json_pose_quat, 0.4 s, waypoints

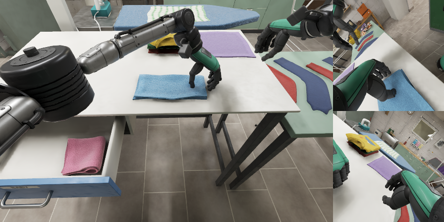R 619 -314 1011, 18 11 -98, 96 18 20, 22, tips 15 28 124, 21 65 126, 4 65 126, -12 67 122, -28 69 109. L 567 -125 917, 0 7 -100, 7 100 7, 45, tips 15 -16 124, 21 -76 125, 4 -77 125, -12 -76 122, -28 -78 110. Base. Head 0 42. Camera 140 0 1284, 65 0 -76, 0 -100 0
{"right": {"position": [0.619, -0.314, 1.011], "rotation": [0.036, 0.634, 0.766, 0.100], "gripper": 0.022, "thumb": [0.015, 0.028, 0.124], "index": [0.021, 0.065, 0.126], "middle": [0.004, 0.065, 0.126], "ring": [-0.012, 0.067, 0.122], "little": [-0.028, 0.069, 0.109]}, "left": {"position": [0.567, -0.125, 0.917], "rotation": [0.001, 0.033, 0.999, 0.033], "gripper": 0.045, "thumb": [0.015, -0.016, 0.124], "index": [0.021, -0.076, 0.125], "middle": [0.004, -0.077, 0.125], "ring": [-0.012, -0.076, 0.122], "little": [-0.028, -0.078, 0.110]}, "base": [0.000, 0.000, 0.000], "head": [-0.002, 0.734]}

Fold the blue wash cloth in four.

{"right": {"gripper": 0.023, "middle": [0.004, 0.065, 0.125], "little": [-0.028, 0.068, 0.109]}, "left": {"position": [0.568, -0.123, 0.914], "rotation": [0.001, 0.034, 0.999, 0.032], "gripper": 0.010, "thumb": [0.017, -0.044, 0.118], "index": [0.021, -0.062, 0.122], "middle": [0.004, -0.069, 0.123], "ring": [-0.012, -0.069, 0.122], "little": [-0.027, -0.071, 0.110]}}
